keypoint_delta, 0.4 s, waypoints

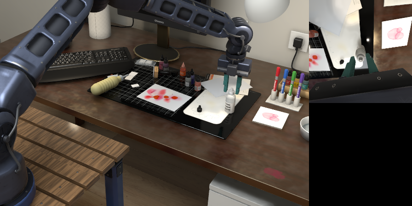R 287 806 1363, 0 100 0, 92 0 -40, 32. Camera 1658, 0 54 84, 100 -1 0

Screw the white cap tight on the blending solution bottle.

R500496500506500449494500552
